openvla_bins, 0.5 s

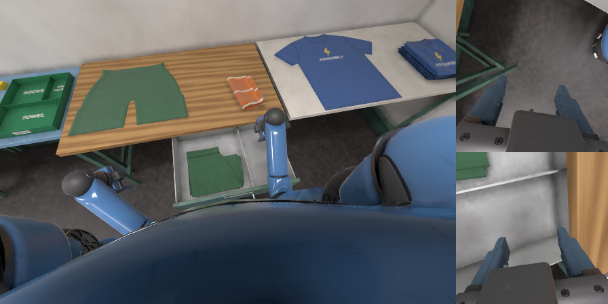R 159 -99 823, -7 13 99, -19 -97 11, 70. L -442 117 688, -7 12 99, 48 87 -7, 70. Base. Camera 894, 0 -43 -90

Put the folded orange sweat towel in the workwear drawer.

129 114 128 124 128 125 198 128 128 128 128 128 128 191 128 128 128
